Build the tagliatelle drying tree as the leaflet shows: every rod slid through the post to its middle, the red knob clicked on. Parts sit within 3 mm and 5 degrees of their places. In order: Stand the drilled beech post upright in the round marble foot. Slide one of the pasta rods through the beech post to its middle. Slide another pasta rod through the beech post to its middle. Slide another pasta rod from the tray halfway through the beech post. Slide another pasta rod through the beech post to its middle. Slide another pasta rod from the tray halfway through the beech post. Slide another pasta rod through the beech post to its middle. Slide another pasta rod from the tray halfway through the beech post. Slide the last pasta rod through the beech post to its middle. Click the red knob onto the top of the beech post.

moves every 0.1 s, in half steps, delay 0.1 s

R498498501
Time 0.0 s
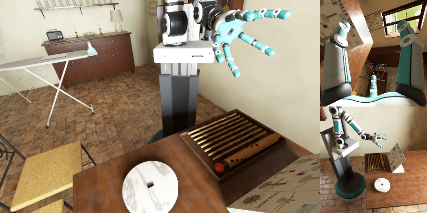C533 R562527360529529409414466462158t500410647i585472647m553573647r447573647l415472647e522434483

B501495500
B503483500
B506468500
B508455500
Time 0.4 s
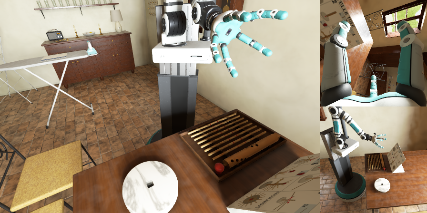C533 R556527361529529409414466462158t500410647i585472647m553573647r447573647l415472647e515434484

B510448500
B510448500
B509453500
B506464500
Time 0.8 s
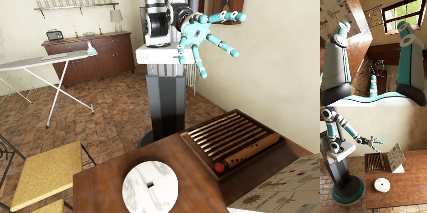C533 R532527362529529409414466462158t500410647i585472647m553573647r447573647l415472647e493434485

R504500502 B504479500
hold
hold
hold
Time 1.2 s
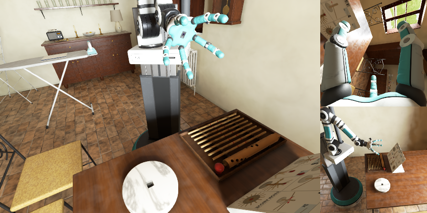C533 R526527362529529409414466462158t500410647i585472647m553573647r447573647l415472647e488434485

hold
hold
hold
Ri504499498l496499498
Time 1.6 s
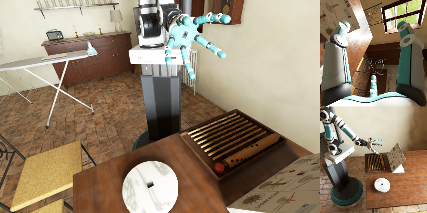C533 R527527362529529409414466462158t500410647i585472647m553573647r447573647l415472647e488434485

Ri512496494l488496494
Ri513496493l487496493
Ri517494490l483494490
Ri513496491l487496491
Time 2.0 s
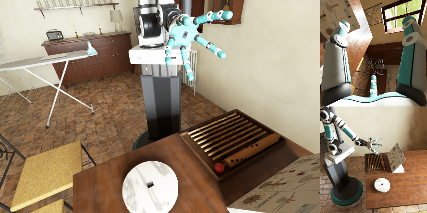C533 R527527362529529409414466462158t500410647i599468640m553573647r447573647l401468640e488434485

Ri512496491l488496491
Ri509497492l491497492
hold
hold
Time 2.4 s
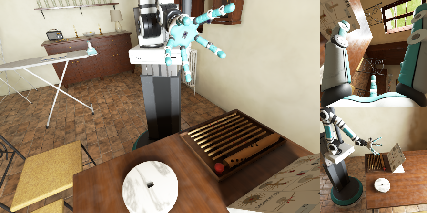C533 R527527362529529409414466462158t500410647i611464630m553573647r447573647l389464630e488434485

hold
R500500500499498503500
R502500499501498504500
R503502498500498507500
